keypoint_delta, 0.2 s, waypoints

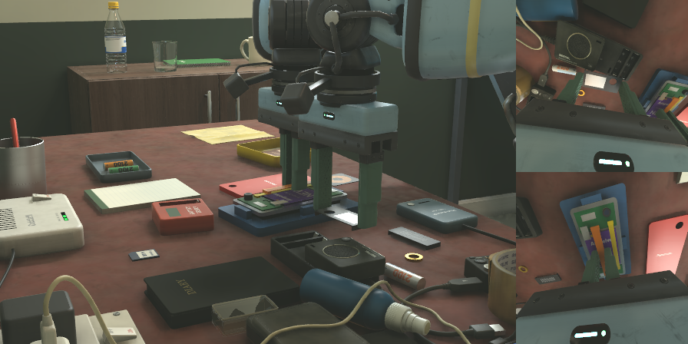R 49 249 895, 0 100 0, -56 0 83, 11. L 95 235 726, 1 100 -1, -56 1 83, 65. Camera 300, 0 26 97, 100 0 0

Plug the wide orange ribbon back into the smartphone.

R500505501497501504502501496 L500500500503500496497500504
